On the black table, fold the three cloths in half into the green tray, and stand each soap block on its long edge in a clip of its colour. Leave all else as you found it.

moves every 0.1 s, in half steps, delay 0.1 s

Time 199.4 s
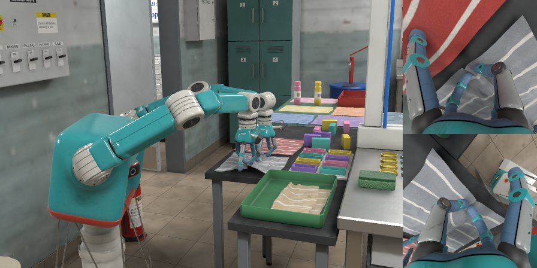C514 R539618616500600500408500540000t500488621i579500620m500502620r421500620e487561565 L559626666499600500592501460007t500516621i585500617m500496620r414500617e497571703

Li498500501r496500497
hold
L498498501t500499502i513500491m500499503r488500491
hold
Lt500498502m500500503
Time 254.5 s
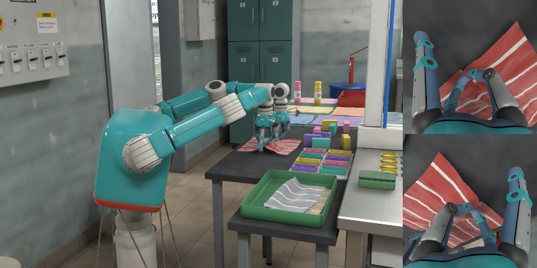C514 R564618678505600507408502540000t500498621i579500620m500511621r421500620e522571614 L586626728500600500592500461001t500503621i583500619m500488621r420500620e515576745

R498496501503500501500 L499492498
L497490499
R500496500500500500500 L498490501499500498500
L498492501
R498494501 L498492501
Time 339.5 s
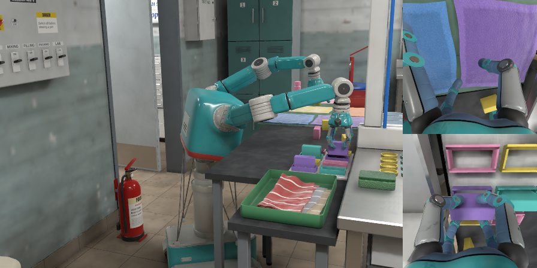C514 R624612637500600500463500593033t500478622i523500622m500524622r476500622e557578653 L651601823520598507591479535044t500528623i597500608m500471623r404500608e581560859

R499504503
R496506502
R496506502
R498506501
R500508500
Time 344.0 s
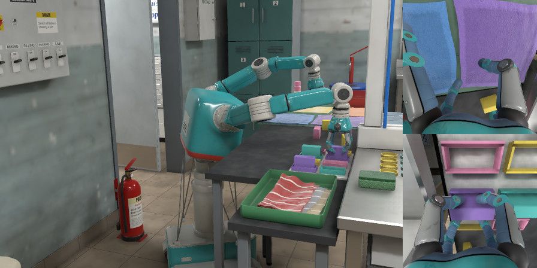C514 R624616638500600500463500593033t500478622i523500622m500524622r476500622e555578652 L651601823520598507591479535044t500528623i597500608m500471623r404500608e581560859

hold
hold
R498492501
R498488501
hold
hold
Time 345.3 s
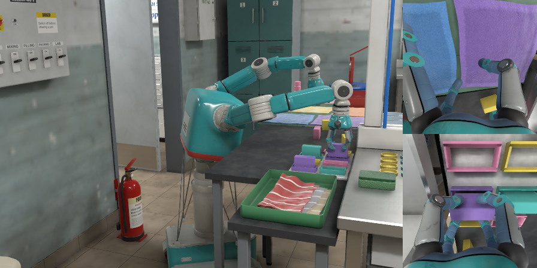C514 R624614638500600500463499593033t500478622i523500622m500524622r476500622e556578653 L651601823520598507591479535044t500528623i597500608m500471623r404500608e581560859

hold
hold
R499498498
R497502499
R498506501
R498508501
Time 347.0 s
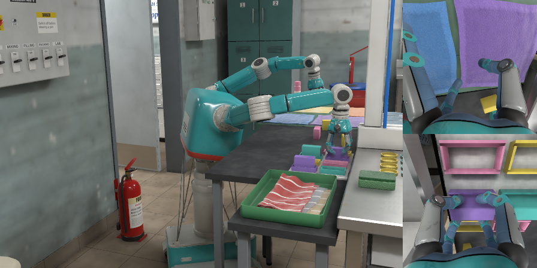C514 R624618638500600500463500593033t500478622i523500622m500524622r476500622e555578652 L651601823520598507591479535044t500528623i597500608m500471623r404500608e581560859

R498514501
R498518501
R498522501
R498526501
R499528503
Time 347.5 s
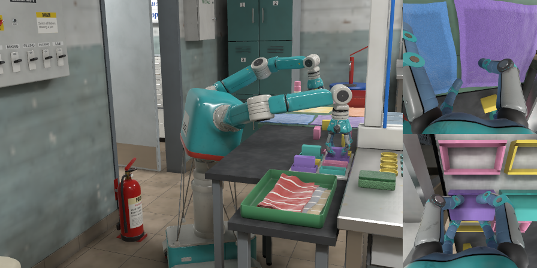C514 R624618638501600501463500593033t500478622i523500622m500524622r476500622e554578652 L651601823520598507591479535044t500528623i597500608m500471623r404500608e581560859

R501528502
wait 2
R500526500
R500524500
R500520500
R500516500
R500510500
R500506500
R500502500
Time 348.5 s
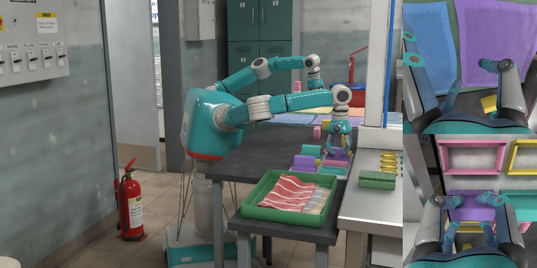C514 R624618638501600501463500593033t500478622i523500622m500524622r476500622e554578652 L651601823520598507591479535044t500528623i597500608m500471623r404500608e581560859

R500498500
R500496500
R498496501
hold
hold
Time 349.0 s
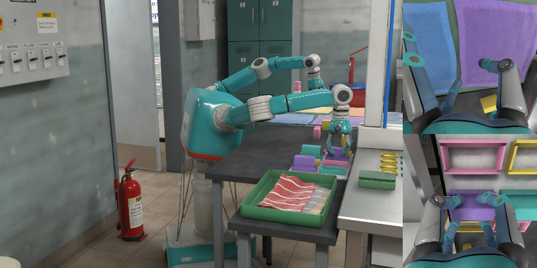C514 R624618638500600500463500593033t500478622i523500622m500524622r476500622e555578652 L651601823520598507591479535044t500528623i597500608m500471623r404500608e581560859

R498494501
hold
R498494501
R498494501
R498494501
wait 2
R498498501
R498500501
R498504501
R498506501
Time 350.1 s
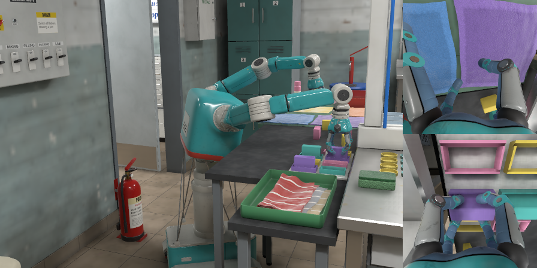C514 R624617638500600500463500593033t500478622i523500622m500524622r476500622e555578652 L651601823520598507591479535044t500528623i597500608m500471623r404500608e581560859

R498508501
R498510501
hold
R498512501
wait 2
R498508501
R498506501
R498502501
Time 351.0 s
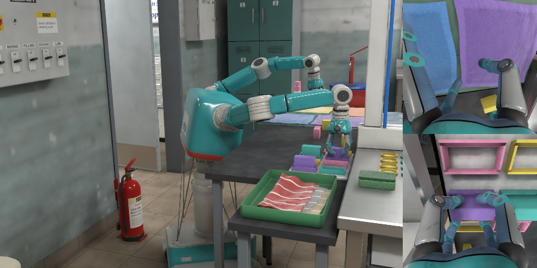C514 R624618638500600501463499593033t500478622i523500622m500524622r476500622e555578652 L651601823520598507591479535044t500528623i597500608m500471623r404500608e581560859

R498500501
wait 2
Rt500517492i476500488m500476488r524500488
Rt500501500i499500500m500499500r501500500
Rt500499500i501500500m500501500r499500500
Rt500498500i503500500m500503500r498500500
Rt500497500i503500500m500503500r497500500
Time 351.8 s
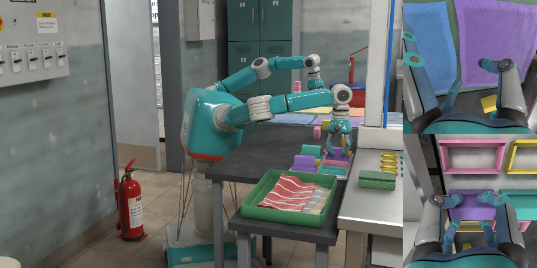C514 R624618638500600500463500593037t500475623i525500622m500526622r474500623e555578652 L651601823520598507591479535044t500528623i597500608m500471623r404500608e581560859

Rt500492500i509500500m500508500r492500500
Rt500488500i512500500m500512500r488500500
Rt500489500m500509500r491500500
Rt500495501i505500501m500504501r495500501
hold
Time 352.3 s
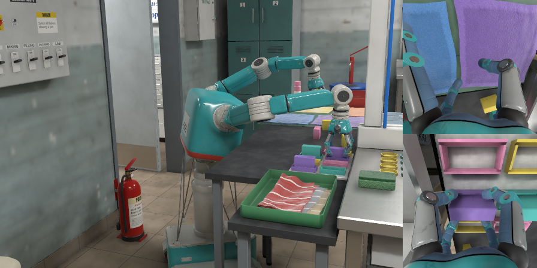C514 R624618638500600500463500593060t500463623i536500622m500537622r464500623e555578652 L651601823520598507591479535044t500528623i597500608m500471623r404500608e581560859

Rt500501500
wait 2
R499488498
R499478498
R500464500
R500452504
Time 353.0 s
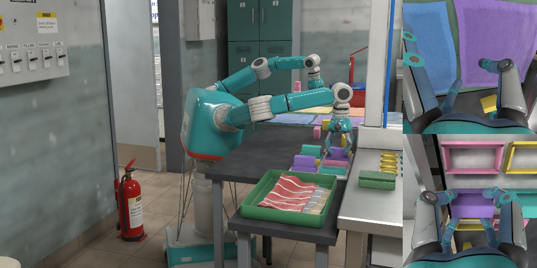C514 R624616638500600500463500593059t500464623i537500623m500536623r463500624e555578652 L651601823520598507591479535044t500528623i597500608m500471623r404500608e581560859

R504448514
R508454529500496500500r501500500
R517472554500494500500
R524488575500492500500t500501500i498500499m500498499r502500499
R528496584500490500500i499500500m500499500r501500500
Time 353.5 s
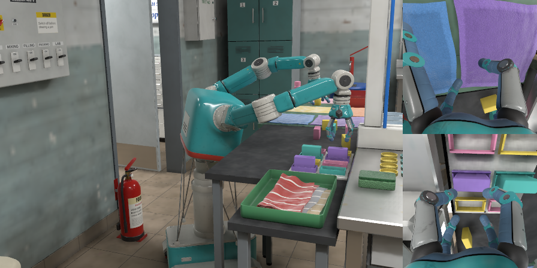C514 R627606647500600501460499592059t500464623i537500623m500536623r463500624e560578654 L651601823520598507591479535044t500528623i597500608m500471623r404500608e581560859

R530498583500490500500i499500500m500499500r502500500
R532498582500490500500r501500500
R533498581500490500500i499500500m500499500
R537498580500488500500m500499500
R538500577500488500500m500500501e548502529
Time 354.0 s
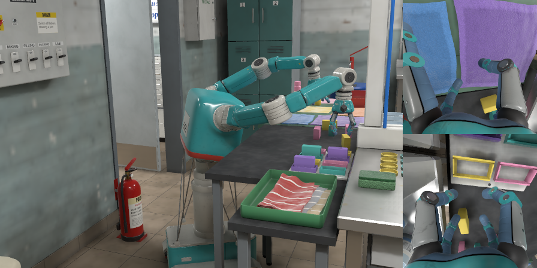C514 R637606669499600500451500587057t500464623i535500623m500535623r465500623e570581658 L651601823520598507591479535044t500528623i597500608m500471623r404500608e581560859

R538500573502490499500m500501500e544496531
R535498565502490499500i499500500m500499500r501500500e538490531
R530498554500492500500t500501500m500500499r501500500e531488530
R524498544499492498500r501500500
R515496529r499500500
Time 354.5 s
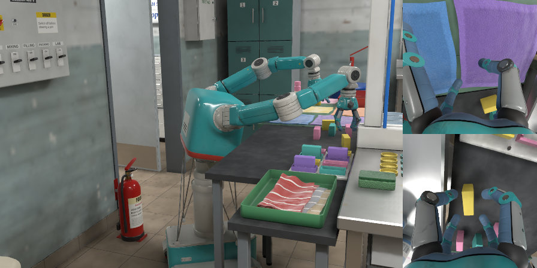C514 R647606687499600500443500582056t500465623i535500623m500535623r466500623e582580666 L651602823520598507591479535044t500528623i597500608m500471623r404500608e581560859

R507496516r499500500e508494509
R503496507e502490505
R499498503500498500500e501496502
hold
hold
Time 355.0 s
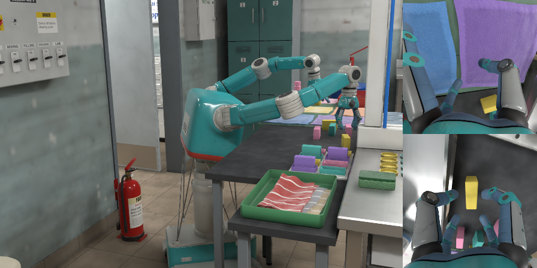C514 R649606690500600500442500581056t500465623i534500623m500535623r465500623e584578669 L651602823520598507591479535044t500528623i597500608m500471623r404500608e581560859

R497508499
R496520502
R496532500
R496538500
R496534500
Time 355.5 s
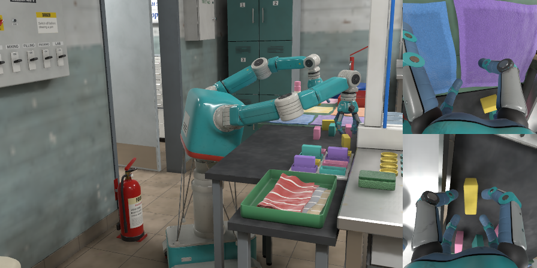C514 R648612690500600500442500581056t500465623i534500623m500535623r465500623e583580668 L651601823520598507591479535044t500528623i597500608m500471623r404500608e581560859

R496528502
R498522501
R497520499
R497512499
R498506501
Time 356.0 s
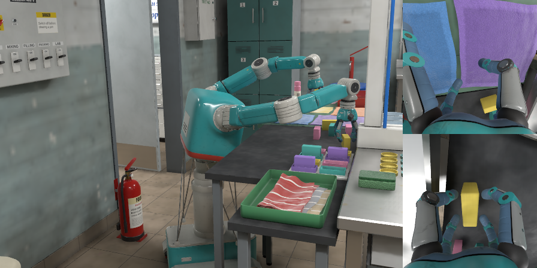C514 R648619690500600500442500581056t500465623i534500623m500535623r465500623e582582666 L651601823520598507591479535044t500528623i597500608m500471623r404500608e581560859

R498502501
hold
hold
R500496500502498499500
hold
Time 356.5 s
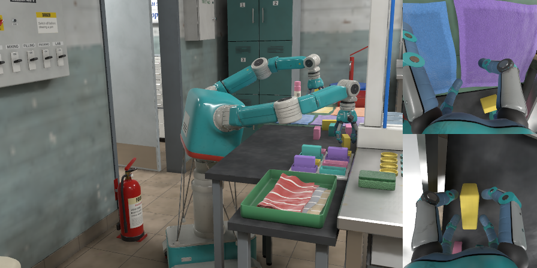C514 R648620690500600500441500581056t500465623i534500623m500535623r465500623e582583665 L651601823520598507591479535044t500528623i597500608m500471623r404500608e581560859

R497496499500500500500
Rt500504500i496500500m500497500r504500500
Ri495500500m500496500r505500500
Rt500504500i495500500r505500500
Rt500504500i495500500m500496500r505500500
Rt500504500i495500500m500496500r505500500
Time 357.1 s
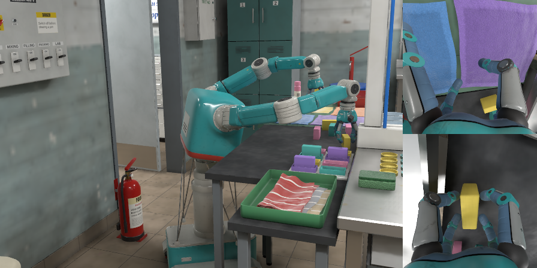C514 R648620690500600500441500581049t500469623i531500623m500532623r469500623e582583665 L651601823520598507591479535044t500528623i597500608m500471623r404500608e581560859

Rt500504500i495500500r505500500
Rt500504500i495500500m500496500r505500500
Rt500504500i497500500m500496500r502500500
Rt500499501i500500499r500500499
Rt500499500m500496501r499500500
Rt500507497i489500496m500492497r511500496
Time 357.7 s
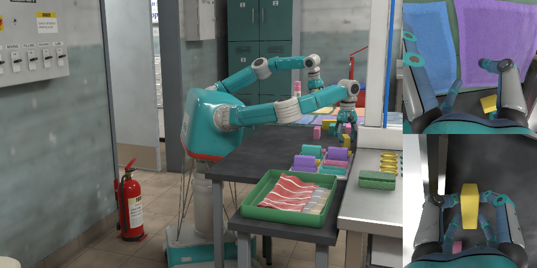C514 R648620690500600500441500581040t500473624i526500623m500527623r473500623e582583665 L651601823520598507591479535044t500528623i597500608m500471623r404500608e581560859

Rt500521490i471500486m500474487r529500486
Rt500531481i459500472m500462473r542500471
Rt500532479i458500467m500460469r542500467
Rt500531480i458500468
Rt500530481
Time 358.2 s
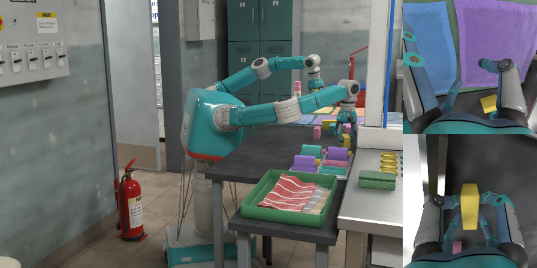C514 R648620690500600500441500581033t500477622i523500622m500524622r476500622e582583665 L651601823520598507591479535044t500528623i597500608m500471623r404500608e581560859

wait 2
R500488500
R500476500
R498460501
R497448499
R497440499
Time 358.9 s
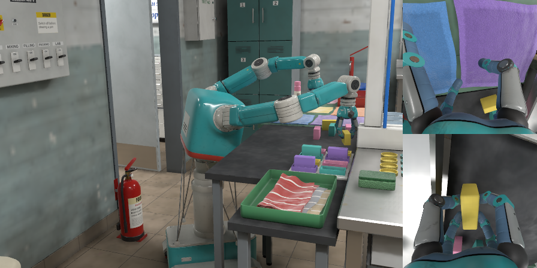C514 R648615690500600500441500581033t500477622i523500622m500524622r476500622e582582666 L651601823520598507591479535044t500528623i597500608m500471623r404500608e581560859

R498440496500504500500
R495454489500516500500
R489470481500528500500
R488482477500534500500
R488486477500534500500
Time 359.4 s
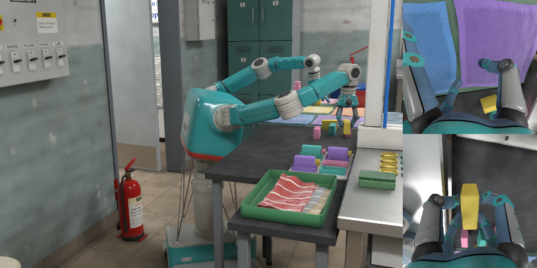C514 R647604687500600500453499588033t500477622i523500622m500524622r476500622e583578668 L651601823520598507591479535044t500528623i597500608m500471623r404500608e581560859

R488492477500534500500
R488494477500534500500
R486496478500534500500
R486496478500534500500
R488496477500534500500
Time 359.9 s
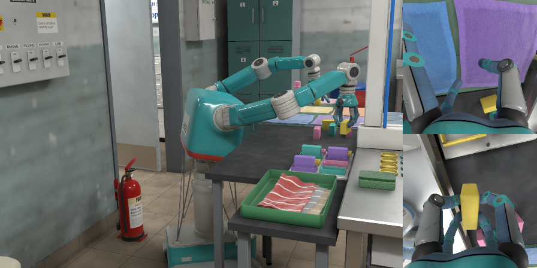C514 R644603681500600500484500599033t500477622i523500622m500524622r476500622e579577665 L651601823520598507591479535044t500528623i597500608m500471623r404500608e581560859

R488496477500532500500
R488496477500532500500
R488498477500534500500
R488498477500534500500
R487496475500534500500
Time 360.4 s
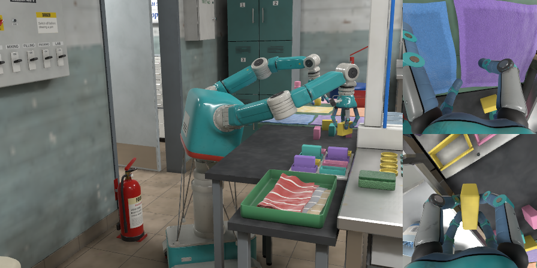C514 R641603675500600500515500599033t500477622i523500622m500524622r476500622e576577662 L651601823520598507591479535044t500528623i597500608m500471623r404500608e581560859

R488496477500534500500
R488496477500534500500
R488496477500534500500
R488496477500534500500
R488496477500532500500
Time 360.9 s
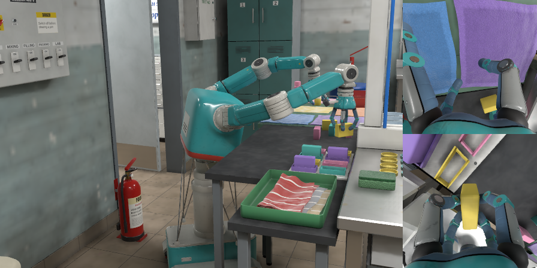C514 R638603669500600500546500589033t500477622i523500622m500524622r476500622e572577660 L651601823520598507591479535044t500528623i597500608m500471623r404500608e581560859

R488496477500532500500
R486496478500534500500
R486498478500534500500
R488498477500534500500m500460468r541499468
R488496477500534500500
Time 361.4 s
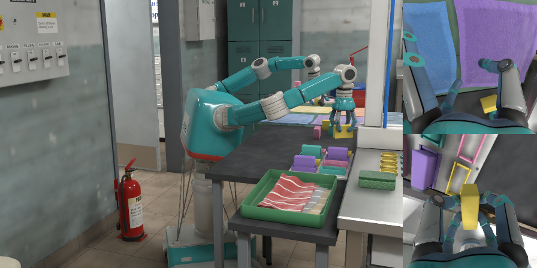C514 R635603662500600501571500570033t500477622i523500622m500524622r476500622e568577658 L651601823520598507591479535044t500528623i597500608m500471623r404500608e581560859

R488496477500534500500
R487498475500534500500
R488502477500532500500
R489506479500530500500
R491518484500522500500
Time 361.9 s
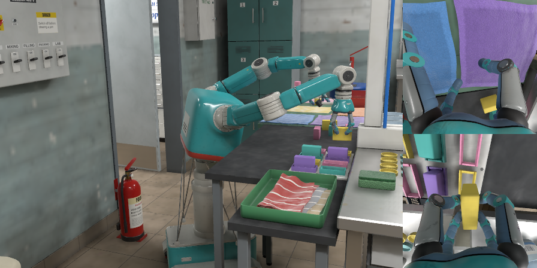C514 R632603656500600501589500545033t500477622i523500622m500524622r476500622e565577657 L651601823520598507591479535044t500528623i597500608m500471623r404500608e581560859

R494528492500512500500
R497530497500506500500
R496526500
R498516501
R498508501
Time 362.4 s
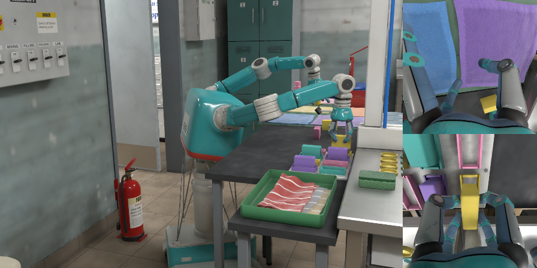C514 R631611654500600500593500536033t500477622i523500622m500524622r476500622e562578655 L651601823520598507591479535044t500528623i597500608m500471623r404500608e581560859

hold
R497498499
hold
hold
R497500499
R497502499
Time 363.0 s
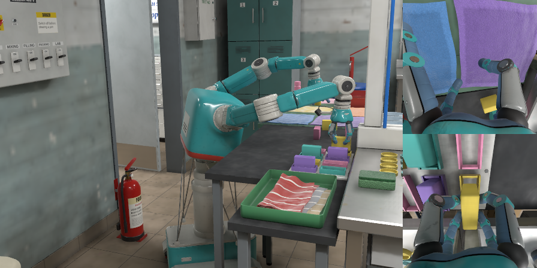C514 R631612654500600500593500536033t500477622i523500622m500524622r476500622e561578655 L651601823520598507591479535044t500528623i597500608m500471623r404500608e581560859

R498504501
R496506502t500529482i459499469m500460467r541499468
R496506502
R497506499
R498508501
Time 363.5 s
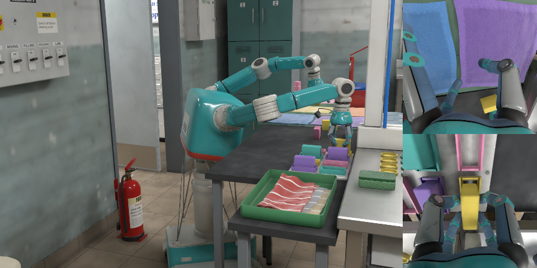C514 R631614655500600500593500536033t500477622i523500622m500524622r476500622e560578654 L651601823520598507591479535044t500528623i597500608m500471623r404500608e581560859

R498510501
R500512500
R501512497
R501512497
R499512498
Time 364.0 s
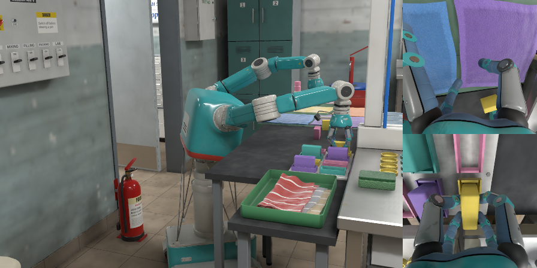C514 R630617655500600501593500537033t500477622i523500622m500524622r476500622e560578654 L651601823520598507591479535044t500528623i597500608m500471623r404500608e581560859

R499512498
R501512497
R501514497
R501516497
hold
Rt500530481i458500468m500461470
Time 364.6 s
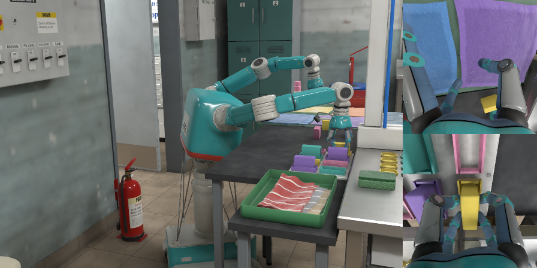C514 R630618655501600501593499536033t500477622i523500622m500524622r476500622e559578654 L651601823520598507591479535044t500528623i597500608m500471623r404500608e581560859

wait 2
R501514497
R501512497
R501508497
R501506497
R501502497
R501498497
hold
R501496497
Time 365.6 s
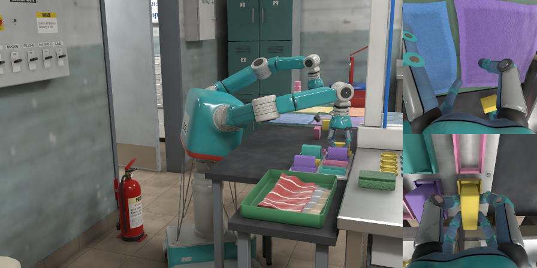C514 R630618655500600501593500537033t500477622i523500622m500524622r476500622e559579654 L651601823520598507591479535044t500528623i597500608m500471623r404500608e581560859

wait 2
Rt500517492i475500487m500477488r525500487
Rt500499500i499500500m500499500r501500500
Rt500499500i501500500m500501500r499500500
Rt500498500i502500500m500503500r497500500
Rt500497500i503500500m500503500r497500500
Rt500492500i509500500m500508500r491500500
Rt500488500i512500500m500511500r488500500
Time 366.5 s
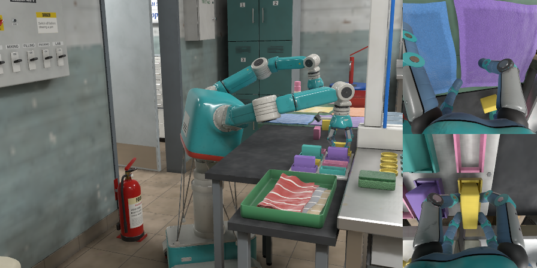C514 R631618655500600500593500536040t500473622i527500623m500527622r474500623e560579654 L651601823520598507591479535044t500528623i597500608m500471623r404500608e581560859

Rt500492500m500510500r491500500
Ri505500500m500505500
R498498501t500500501i501500500
hold
hold
hold
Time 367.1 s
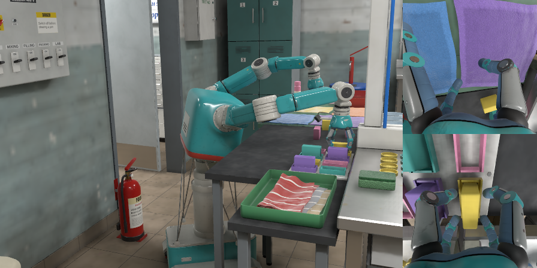C514 R631618655500600500593500536060t500464623i537500623m500537623r463500623e560579654 L651601823520598507591479535044t500528623i597500608m500471623r404500608e581560859

hold
R497488499m500500501
R497478499
R498462501t500499500
R499452503500498500500
R498456516500490500500e510488507
R498464531500480500500
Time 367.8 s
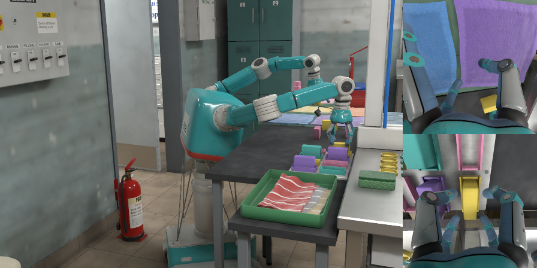C514 R631611655500600501593500537060t500463623i537500623m500537623r463500623e561578655 L651601823520598507591479535044t500528623i597500608m500471623r404500608e581560859

R498476545500474500500
R496488552500470500500
R496492552500468500500
R495492553500468500500
R495496554500468500500
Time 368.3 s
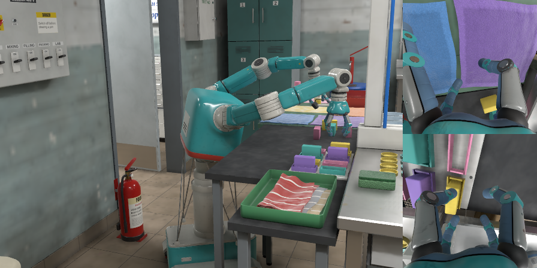C514 R630606666500600500581500558060t500463623i537500623m500537624r463500623e563576656 L651601823520598507591479535044t500528623i597500608m500471623r404500608e581560859

R497498554500468500500
R497498554500468500500
R496496552500468500500
R496496552502468499500
R497498554502468499500
